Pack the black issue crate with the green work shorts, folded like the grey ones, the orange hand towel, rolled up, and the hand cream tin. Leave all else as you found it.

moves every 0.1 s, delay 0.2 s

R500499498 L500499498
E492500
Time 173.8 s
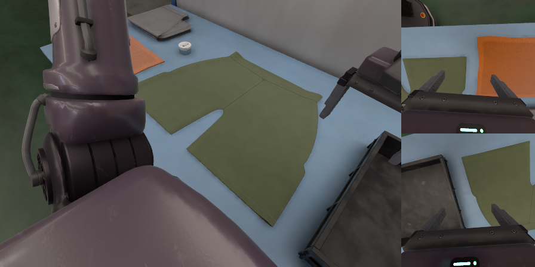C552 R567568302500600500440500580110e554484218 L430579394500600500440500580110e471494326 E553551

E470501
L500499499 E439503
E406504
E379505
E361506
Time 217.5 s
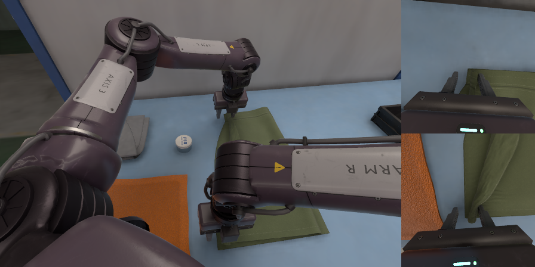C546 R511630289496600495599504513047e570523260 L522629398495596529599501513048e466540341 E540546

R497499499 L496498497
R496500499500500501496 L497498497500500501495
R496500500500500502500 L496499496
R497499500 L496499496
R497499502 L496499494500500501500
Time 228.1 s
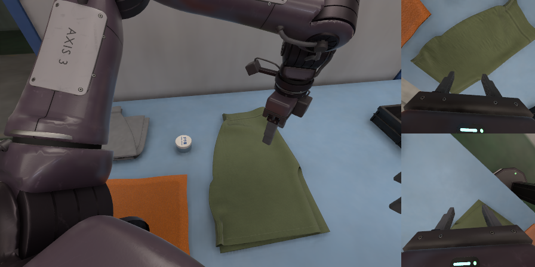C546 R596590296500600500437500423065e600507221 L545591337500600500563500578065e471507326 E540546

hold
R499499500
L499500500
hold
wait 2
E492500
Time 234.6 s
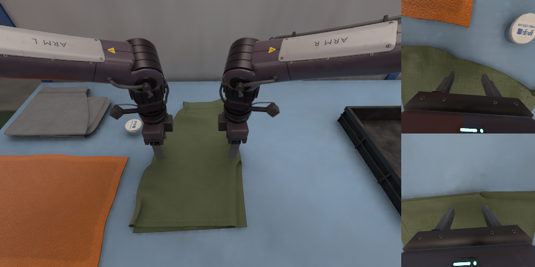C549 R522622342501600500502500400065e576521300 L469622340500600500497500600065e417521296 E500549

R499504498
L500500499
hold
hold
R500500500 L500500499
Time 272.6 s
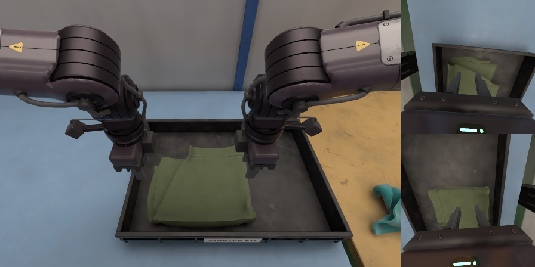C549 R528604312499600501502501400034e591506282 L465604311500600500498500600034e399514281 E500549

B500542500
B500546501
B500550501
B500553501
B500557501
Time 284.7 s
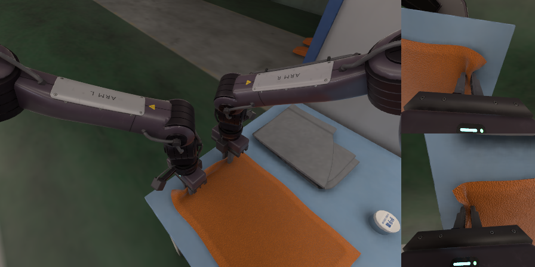C549 R523644344504600495569494428011e569535306 L491644317505600496431506572011e425538305 E500549

R503503496 L502503496
R503503496 L502502496
R503503496 L502502496
L501502496
hold
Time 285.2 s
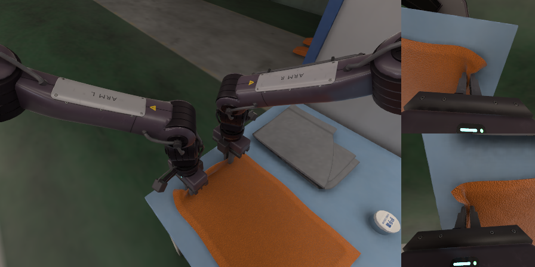C549 R524644344504600495569494428008e570535306 L492644316505600496431506572007e425538305 E500549

hold
L500503498
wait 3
R501501499501499500500 L501501497499500501500
R500499500 L503498495499500502500
R501496499 L503495495
R501493497501500501500 L502492496501501501500
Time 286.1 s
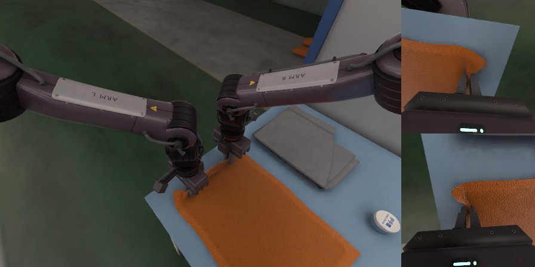C549 R524644343504600496569494428007e571534306 L492644315504600496431506572007e426538305 E500549

R501490496 L501489497
R502487497501500501500 L502487496501500501500
R502485497501500501500 L502485497501500501500
R502484497502500501500 L502484497501500501500
R503483497502500501500 L503483496502500502500
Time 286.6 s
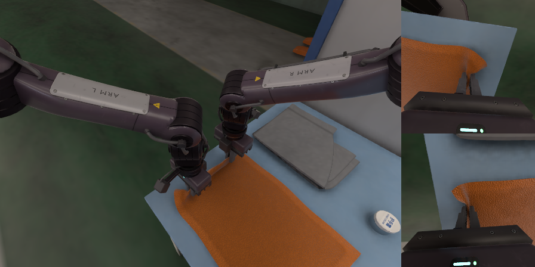C549 R524639342503600497570496428006e574532304 L494639313502600496431504572007e427536304 E500549

R503482496501500501500 L503482496
R502481496501500502500 L502483496501500501500
R502482496 L502482497501500501500e504488497
R502482496502500501500 L502482497502500502500
R502483496502500501500 L502482497
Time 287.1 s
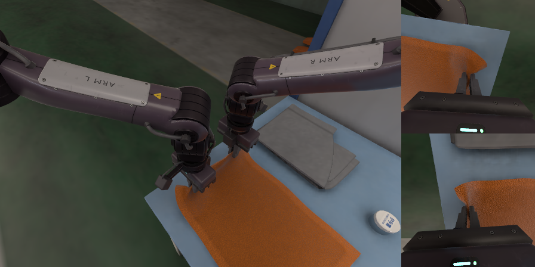C549 R526630341500600500570500428006e579527301 L495630312500600499431501572007e428531303 E500549

R502482497501500501500 L502483496501500501500
R501482497501500501500e505490493 L502482497501500501500
R501482497502500502500 L501482497502500502500e506483494
R502482496 L501482497e508477491
R502482496501500501500 L502482496501500502500e506481492
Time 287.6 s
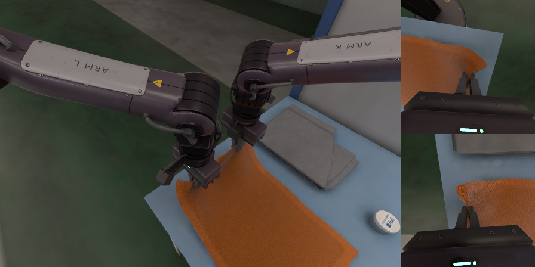C549 R527620340498600503570503428006e584521297 L496620311497600502431497572007e430524301 E500549

R501482497501500501500 L502482497501500502500e505487494
R501482498501500501500 L501483498502500501500e504485492
R501482498502500502500 L500483498502500501500e505480489
R500482497 L500482498e504483490
R501482497502501501500 L500482498501501501500
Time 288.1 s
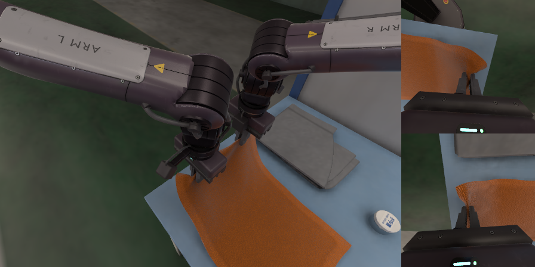C549 R528610339495600505569507428006e588517292 L497610310494600505431493572007e433514297 E500549

R501482498502502501500 L499482500502502502500
R500482498501502501500 L498482500502502502500
R500482497501503501500 L497482501502503501500e501486489
R500482497502504501500 L496482502501504501500e501481484
R500482496502505502500 L496482502501505501500e500484486
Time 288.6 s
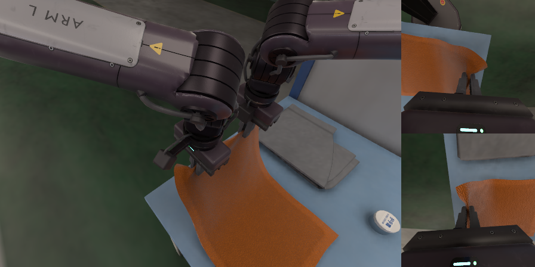C549 R528601338493599508568511427006e591514288 L497601310492599508433489573007e434506292 E500549

R500482496502506502500 L496482502502506501500
R500482497501506501500 L494482504502506502500
R499482497501506501500 L493483505502506502500
R499482497502507501500 L493483506502506501500e497488486
R499482496502507501500 L493482506502507501500e498484481
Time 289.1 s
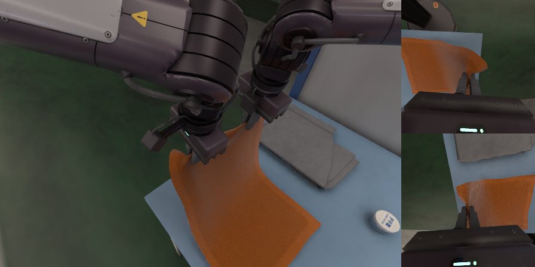C549 R529591337491599512560515421006e594511284 L495591312490599511441485579007e433499285 E500549

R498481496502507501500e497488491 L494481505502508501500e498487483
R499482496501508501500e495484489 L493481506501508501500e496492488
R498482497502508501500e496488492 L493482507501508501500e495494490
R498483497502508500500e497492494 L492483508502508501500
R498483496502509500500e495490493 L493483508502508501500
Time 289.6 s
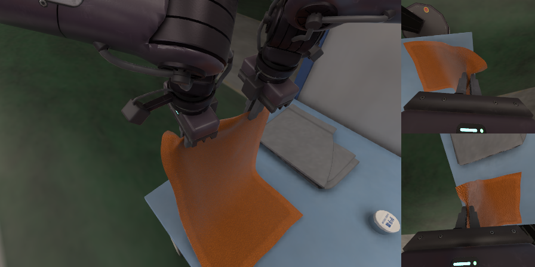C549 R529581336491598516548519414006e595506279 L492581316490598516453482586007e431492277 E500549

R497482496502509501500e494487490 L493482508502508501500
R497481496502508501500e494489492 L493481508502508501500
R497481496502508501500e494492495 L492482508502509500500
R496482497502508501500 L493482508502508500500
R495482498502508500500 L493482509502508501500
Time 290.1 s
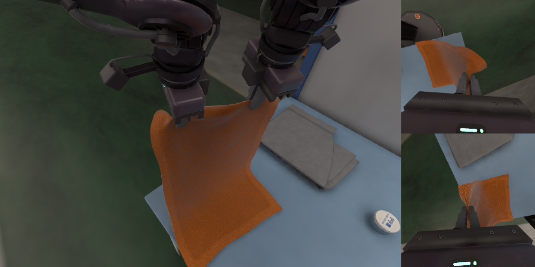C549 R528572334492597522533523409006e593500274 L488571321491598520467478592007e428489271 E500549

R496483497501508500500e490489493 L493482509502508501500
R496482497502508500500e489486489 L493482508502507500500e494500497
R496481497502507500500e490489491 L494482507503507500500
R495482497502507500500e491492495 L494482508503507500500
R496482498502506500500e491493496 L495482508502506501500
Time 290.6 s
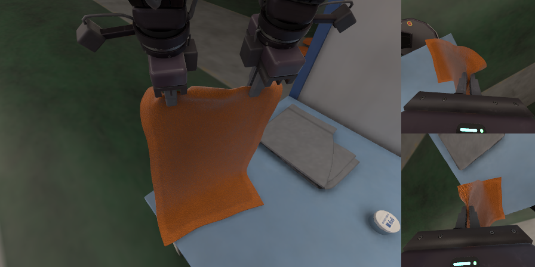C549 R526562333495596526519526405006e589494270 L484562326494597525482475595007e425487266 E500549

R496482499502506501500 L495482507502506501500
R496482499502506501500 L495482507502506500500
R496482499502505500500e488490492 L496482506502505500500
R495482499502504499500e486488488 L496482505502504500500
R496483500502503500500e488491491 L496483504502503500500
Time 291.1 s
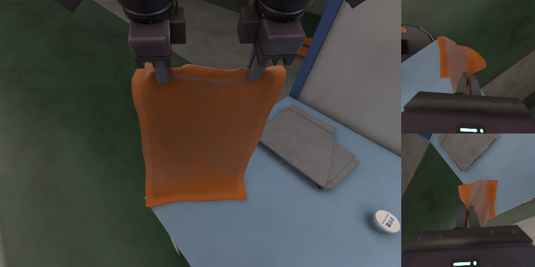C549 R524552333497595530507530405006e585491267 L482552331497596529494471595007e424486262 E500549

R497485500502502500500 L496485503502502500500
R498487500502502500500 L498487503502501500500
R498489500 L499490502502501500500
R498491500501500500500 L499491501
R499493500501500500500 L498492500
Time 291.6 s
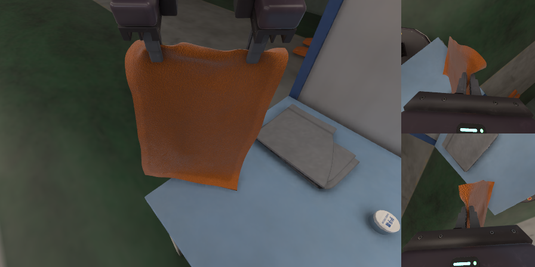C549 R522544333500594533502533406006e580486262 L480543334499595532499468595007e425484259 E500549

R500494500 L499494500
R500497499 L500497499
hold
hold
R500499499
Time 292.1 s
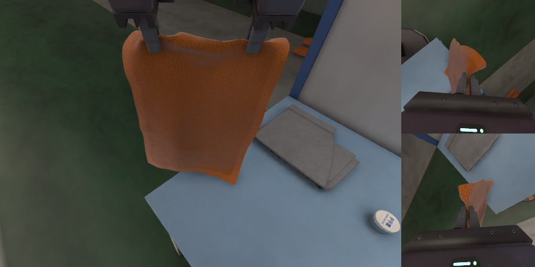C549 R521540334500594534501534406006e579485261 L479540334499594533499467594007e425484258 E500549

hold
L500498499
R500494498e498494500 L500494499e502494500
R500485498e498486500 L500486499e501486500
R500478498e498480501 L500478498e501480501
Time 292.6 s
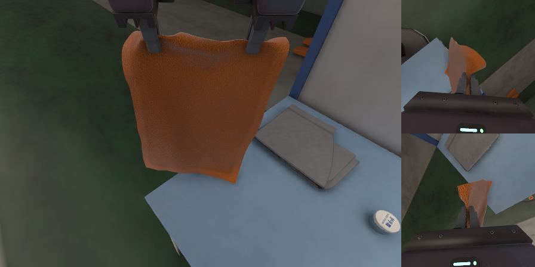C549 R521540334499594534501534406006e579485261 L480540334499594533499467594007e425484258 E500549

R500474499e497478501 L500474498e502478500
R500474499e497478501 L500474498e503478500
R500478499e498479501 L500478499e502479502
R500481499e499480502 L500481499e500480503
R500485499e502482504 L500486499e498481504
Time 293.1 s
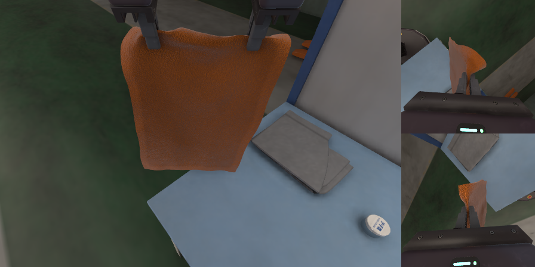C549 R521539334499594534501534406006e578485260 L480538334499594534499466594007e426483257 E500549

L500493499
hold
hold
hold
hold
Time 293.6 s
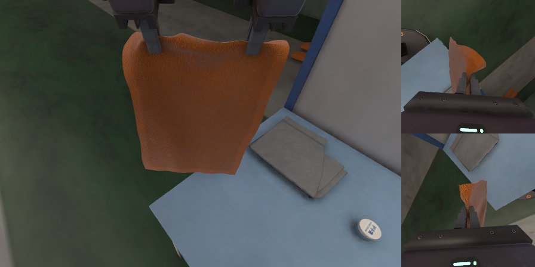C549 R521541334500594534501534406006e578485261 L480540335499594533499467594007e425484258 E500549

hold
B499498498
B495494492
R501499498 L501499498 B489488484
L503498496 B484481475
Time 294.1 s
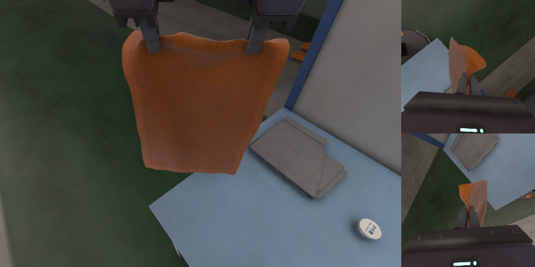C549 R521540334500594534501534406006e579485260 L480540334499594533499467594007e426483258 E500549

B479474467
B473469460
B468465453
B465461447
B461457443
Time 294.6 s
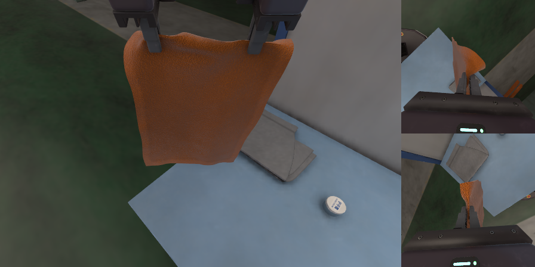C549 R522540333500594534501534406006e580485259 L480540334499594533499467594007e426483257 E500549

B458454439
B456452435
B454451432
B453450431
B453449431
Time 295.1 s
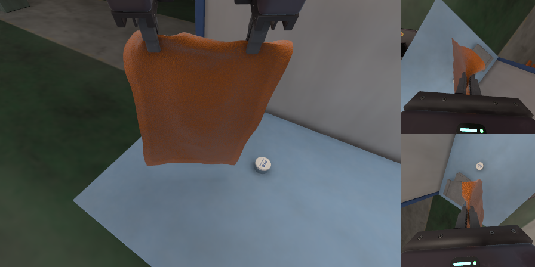C549 R521540333500594534501534406006e579485260 L479540334499594533499467594007e426483257 E500549

B454450432
B456452434
B458454437
B460457441
B464460447
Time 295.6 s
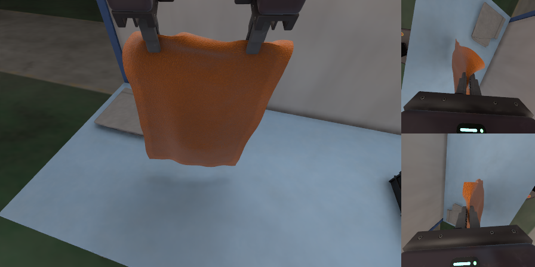C549 R521540334499594534501534406006e578485260 L479540334499594533499467594007e424483257 E500549

B468464452
B473469458
B477474465
B483480474
B488486482
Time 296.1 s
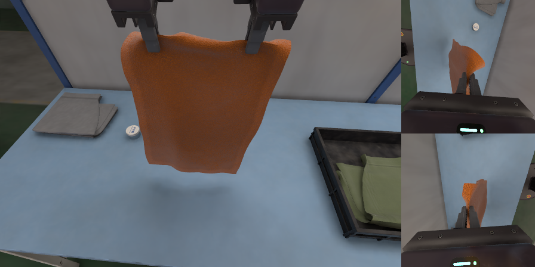C549 R521540334499594534501534406006e577485261 L479540335499594533499466594007e424484258 E500549

B494492490
hold
hold
hold
hold
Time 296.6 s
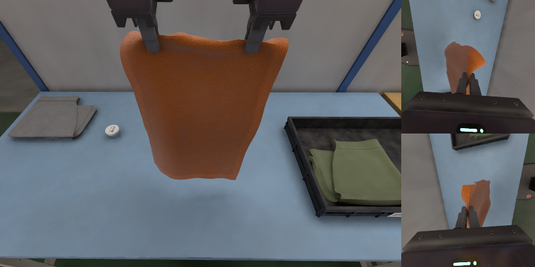C549 R521540334499594534501534406006e577485262 L479540335499594534499466594007e424484259 E500549

hold
R502499497
hold
L499500500
hold
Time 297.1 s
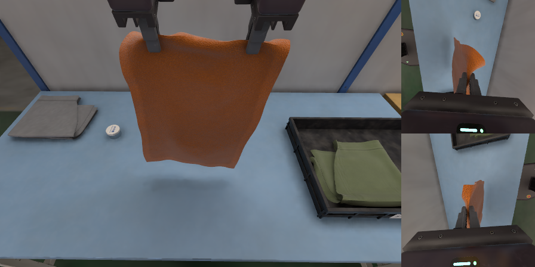C549 R521540334499594534501534406006e578485261 L479540334499594534499466594007e425483258 E500549

hold
hold
hold
hold
hold
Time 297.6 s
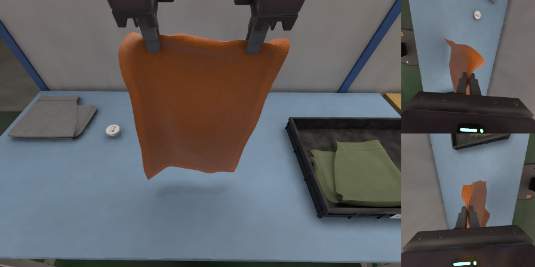C549 R521541334500594534501534406006e578485261 L479540334499594533499467594007e426483258 E500549

hold
hold
hold
hold
hold
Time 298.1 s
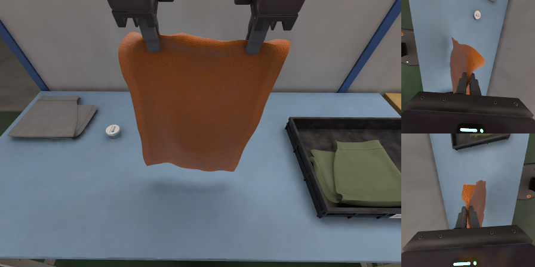C549 R521540334499594534501534406006e578485261 L479540335499594533499467594007e425483258 E500549

hold
hold
hold
hold
hold
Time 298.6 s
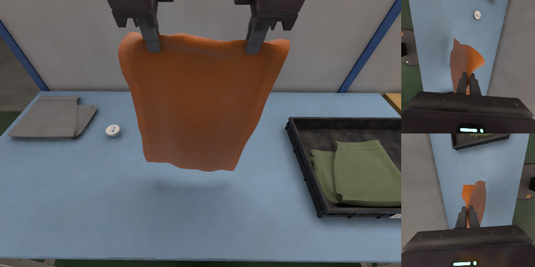C549 R521540334499594534501534406006e578485261 L479540334499594533499467594007e425483258 E500549

hold
hold
hold
hold
hold
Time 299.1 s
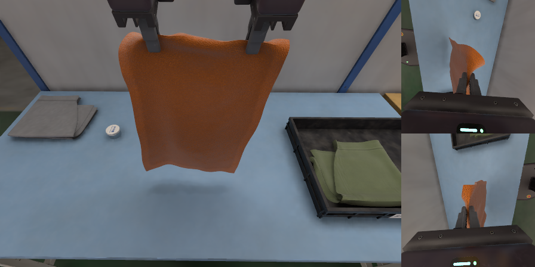C549 R521540334499594534501534406006e578485261 L479540334499594533499467594007e425483258 E500549

hold
hold
hold
hold
hold
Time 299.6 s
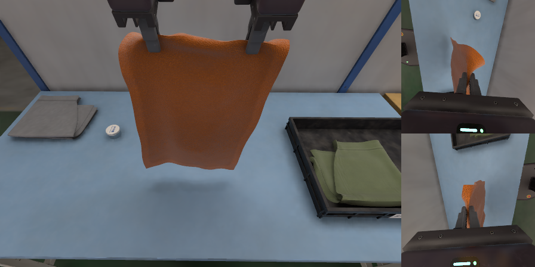C549 R521540334499594534501534406006e578485261 L479540334499594533499467594007e425483258 E500549

hold
hold
R500499502 L500499502
R500499506501500500500 L500499506501500500500
R499500511502500500500 L499500511502500500500
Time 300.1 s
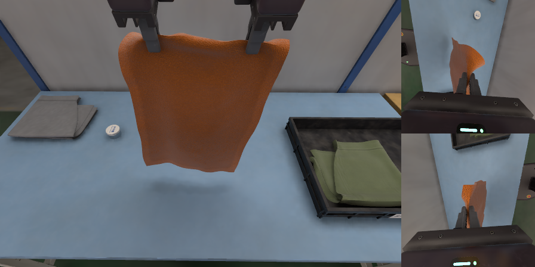C549 R521540334499594534501534406006e578485261 L479540334499594533499467594007e425483258 E500549

R499500515503500500500 L499500514503500500500
R499499518503500500500 L499499517503500500500
R499499520503500500500 L499499520503500500500
R499499524504500500500 L499500524504500500500
R499500527505500500500 L499500526505500500500
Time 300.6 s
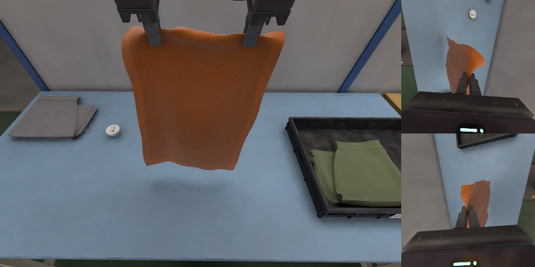C549 R521540341499593537501537407006e576486264 L479540342499593537499463593007e427484261 E500549

R499501529505500500500 L499501527505500500500
R499500529505500500500e488503511 L499501528505500500500e505508518
R499500528505500500500 L498500528505500500500
R499500527505501500500 L498500527505500500500
R499501527505501500500 L499501526506500500500
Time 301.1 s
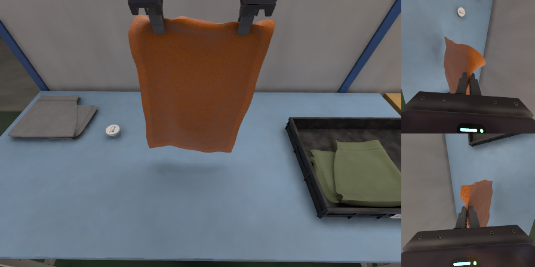C549 R520541357499590544502544410006e571487269 L478541357499590544499456590007e430487268 E500549

R500501526505500500500 L500501526506500500500
R500501526505500500500 L499501526505500500500
R500501526505500501500e494512518 L499502525505501500500e505512519
R500502525505500500500e494513518 L500502525505500500500
R500502525505500500500e491511515 L499502525505500500500
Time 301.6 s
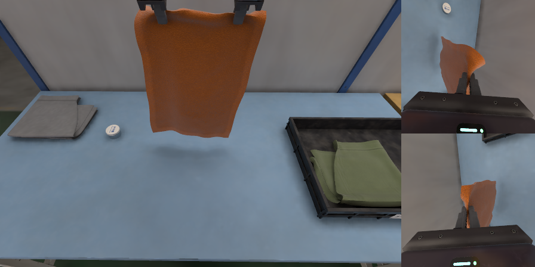C549 R520542372500586552501552414006e566490276 L478542372499586552499448586007e434490275 E500549

R499501526505500500500e488510514 L500501525505500500500
R499501527505500500500 L500502526504500500500
R500503528504500500500e487516520 L500503528504500500500e512517521
R500504529504500500500e486519521 L500504529504500500500e512520522
R500505529504500500500 L500505529504500500500e514520519
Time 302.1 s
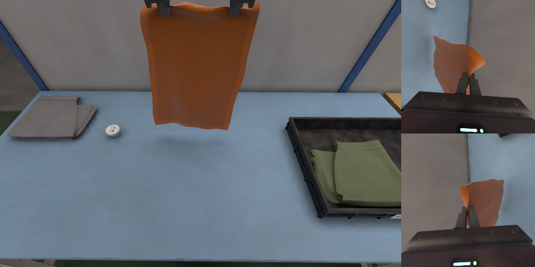C549 R519543388500581559501559419006e561496284 L477543387499581558500442581007e438496282 E500549

R500505527504500500500 L500505527504500500500e515521518
R500505523504500500500e486521517 L499505524504500500500
R500505520505500500500e488521516 L500505520504500500500
R500507516504500500500 L500506515505500500500
R500507511504500500500 L501507510504500500500
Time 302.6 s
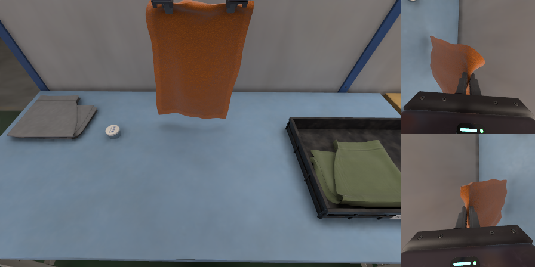C549 R519547404499577564501564423006e554505292 L477547403499577564500436577007e444505291 E500549

R500508504 L499508504
R500511498 L500511498501500499500
R501513493 L500513494
R500515490499500500500 L499515491499500500500
R501515488498500500500 L499516488498500500500
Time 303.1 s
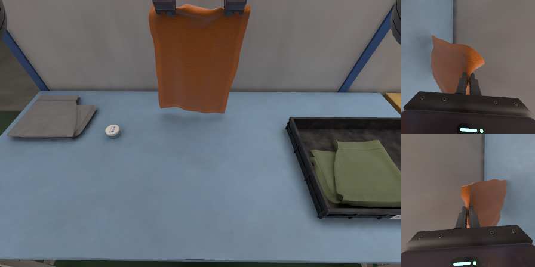C549 R519552409500574567500567426006e554509295 L477551409499574567499433574007e444509294 E500549

R501516487497500500500 L500516486497500500500
R501516484496500500500 L500516483496500500500
R500516480495500500500 L500516480496500500500
R500515476495500500500 L499515477495500500500
R500516474495500500500 L499515475495500500500
